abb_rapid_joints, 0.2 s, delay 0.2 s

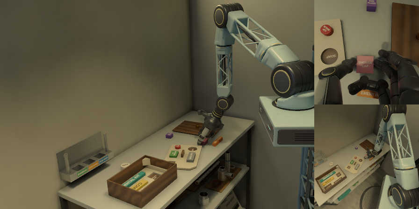R joints 58 57 -1 122 -39 -30 90, 435 -475 33, 46 -19 -87, -33 -94 3, 46, tips 0 -40 176, 30 41 178, 0 30 179, -30 -25 119. Torso joints 681. Camera 395 1313 838, 16 -94 -31, -99 -14 -6
MoveAbsJ [58.4,57.3,-1.5,122.2,-39.4,-30.3,89.6], vmax, fine, tool0;
g_MoveTo 45.9;
Set_thumb [0.0,-39.5,176.3];
Set_index [30.3,40.7,178.4];
Set_middle [0.0,29.6,178.7];
Set_ring [-30.3,-25.2,119.0];
Set_torso [680.6];

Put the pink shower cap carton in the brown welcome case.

MoveAbsJ [57.2,51.6,-2.0,127.0,-37.2,-32.6,90.8], vmax, fine, tool0;
g_MoveTo 31.1;
Set_thumb [0.0,-35.2,175.6];
Set_index [30.3,40.3,178.4];
Set_middle [0.0,23.7,177.6];
Set_ring [-30.3,-25.3,119.8];
Set_torso [679.2];
